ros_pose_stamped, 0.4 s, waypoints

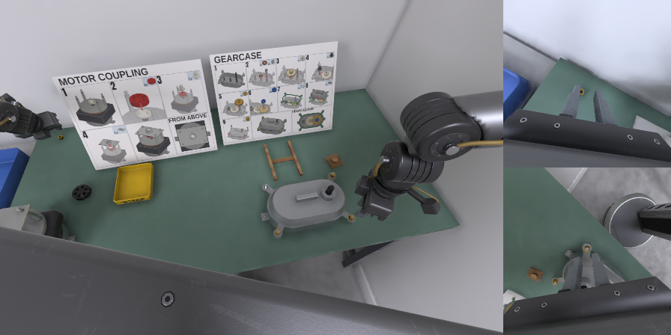R 394 -216 133, 1 0 -100, -97 23 -1, 20. L 534 810 63, 48 39 -79, 63 -78 0, 26. Base. Head 11 57. Camera 118 13 676, 53 10 -84, 19 -98 0
right_pose: {position: {x: 0.3945, y: -0.2155, z: 0.1328}, orientation: {x: -0.621, y: 0.784, z: -0.003, w: 0.002}}
right_gripper: {position: 0.0196}
left_pose: {position: {x: 0.5341, y: 0.8099, z: 0.0626}, orientation: {x: -0.891, y: -0.315, z: -0.308, w: 0.108}}
left_gripper: {position: 0.0257}
base: {forward: 0.0000, left: 0.0000, turn_left: 0.000}
head: {pan: 0.190, tilt: 0.998}

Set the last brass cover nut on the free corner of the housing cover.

right_pose: {position: {x: 0.3950, y: -0.2153, z: 0.1326}, orientation: {x: -0.621, y: 0.784, z: -0.003, w: 0.001}}
left_pose: {position: {x: 0.5373, y: 0.8233, z: 0.0179}, orientation: {x: -0.893, y: -0.311, z: -0.308, w: 0.106}}
